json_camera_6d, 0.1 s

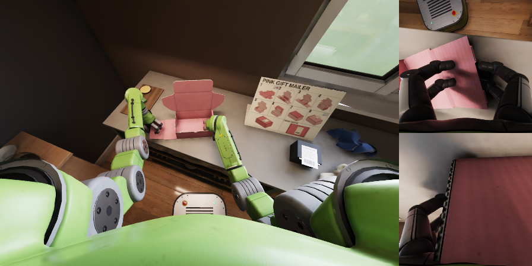R 79 -52 870, -3 -4 100, -100 6 -3, 5, tips 19 -16 129, 18 5 126, -18 5 129, -18 -16 128. L -289 -10 854, 18 69 70, -94 -9 34, 37, tips 18 28 131, 18 -25 130, -18 -25 130, -18 25 130. Base. Head 0 60. Camera 745, 0 -50 -87
{"right": {"position": [0.079, -0.052, 0.870], "rotation": [0.054, 0.997, 0.046, -0.998, 0.055, -0.027], "gripper": 0.005, "thumb": [0.019, -0.016, 0.129], "index": [0.018, 0.005, 0.126], "middle": [-0.018, 0.005, 0.129], "ring": [-0.018, -0.016, 0.128]}, "left": {"position": [-0.289, -0.010, 0.854], "rotation": [-0.294, 0.719, -0.630, -0.938, -0.091, 0.335], "gripper": 0.037, "thumb": [0.018, 0.028, 0.131], "index": [0.018, -0.025, 0.130], "middle": [-0.018, -0.025, 0.130], "ring": [-0.018, 0.025, 0.130]}, "base": [0.000, 0.000, 0.000], "head": [0.002, 1.049]}

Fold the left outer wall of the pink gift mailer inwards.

{"right": {"position": [0.079, -0.044, 0.882], "rotation": [0.046, 0.998, 0.042, -0.998, 0.048, -0.033], "gripper": 0.000, "thumb": [0.019, -0.001, 0.121], "index": [0.018, -0.011, 0.116], "middle": [-0.018, -0.018, 0.113], "ring": [-0.018, 0.004, 0.116]}, "left": {"position": [-0.288, -0.008, 0.855], "rotation": [-0.386, 0.768, -0.511, -0.903, -0.202, 0.378], "gripper": 0.042, "thumb": [0.018, 0.029, 0.131], "index": [0.018, -0.029, 0.131], "middle": [-0.018, -0.031, 0.131], "ring": [-0.018, 0.031, 0.131]}, "base": [0.000, 0.000, 0.000], "head": [0.002, 1.049]}
